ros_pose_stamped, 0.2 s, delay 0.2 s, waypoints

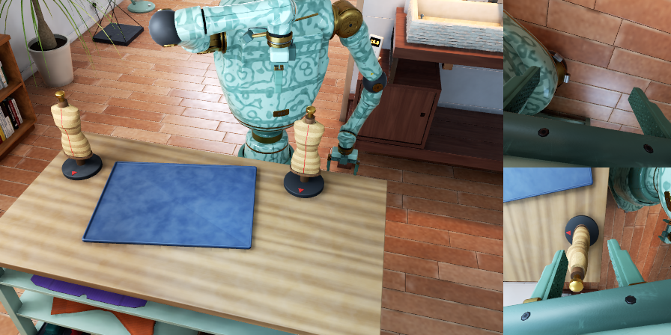R 359 -91 1187, 1 1 -100, -96 28 -1, 50. L 12 358 462, 0 0 -100, 47 88 0, 110. Base. Camera 1453 -478 1862, -73 21 -65, 27 96 0
right_pose: {position: {x: 0.3587, y: -0.0905, z: 1.1869}, orientation: {x: -0.601, y: 0.799, z: 0.001, w: 0.006}}
right_gripper: {position: 0.0503}
left_pose: {position: {x: 0.0118, y: 0.3582, z: 0.4621}, orientation: {x: -0.244, y: -0.970, z: 0.001, w: 0.001}}
left_gripper: {position: 0.1100}
base: {forward: 0.0000, left: 0.0000, turn_left: 0.000}

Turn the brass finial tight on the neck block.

right_pose: {position: {x: 0.3483, y: -0.1029, z: 1.1886}, orientation: {x: -0.603, y: 0.798, z: 0.001, w: 0.001}}
left_pose: {position: {x: 0.0119, y: 0.3584, z: 0.4620}, orientation: {x: -0.244, y: -0.970, z: 0.001, w: 0.002}}
base: {forward: -0.0001, left: 0.0000, turn_left: 0.001}
